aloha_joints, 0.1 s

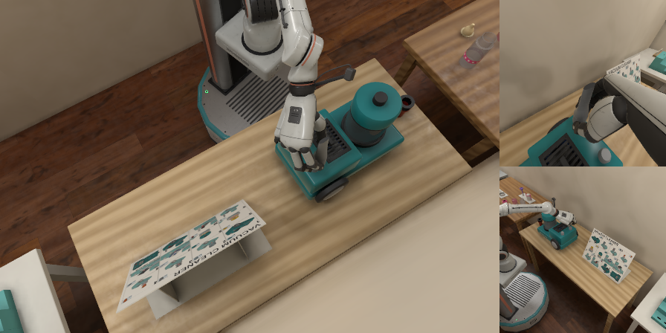R joints 35 0 105 -21 36 47, 593 -345 256, 44 12 -89, 27 -96 0, 29, tips 21 40 176, 34 89 178, 8 90 178, -14 61 80, -31 59 72. Torso joints 320. Base. Camera 715 -697 1133, -26 22 -94, 73 69 -4
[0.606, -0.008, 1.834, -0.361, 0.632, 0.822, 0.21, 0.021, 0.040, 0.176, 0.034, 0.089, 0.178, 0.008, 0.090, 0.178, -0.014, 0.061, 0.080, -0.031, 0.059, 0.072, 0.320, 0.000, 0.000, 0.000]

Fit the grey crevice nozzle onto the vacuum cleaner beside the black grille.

[0.608, -0.002, 1.859, -0.390, 0.605, 0.870, 0.10, 0.023, 0.068, 0.167, 0.032, 0.075, 0.173, 0.008, 0.076, 0.173, -0.015, 0.060, 0.079, -0.031, 0.059, 0.072, 0.320, 0.000, 0.000, 0.000]
